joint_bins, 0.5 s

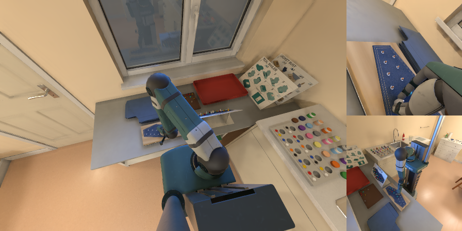R joints -29 63 135 -55 0, 366 186 45, 0 0 -100, 88 48 0, 2, tips 15 34 125, 16 58 126, 7 44 67. Torso joints 778. Base. Camera 6 160 934, 50 -9 -86, -19 -98 0

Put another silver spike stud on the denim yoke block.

127 129 128 128 129 0 128 125 129 128 131 129 128 128 128 128 128 128 128
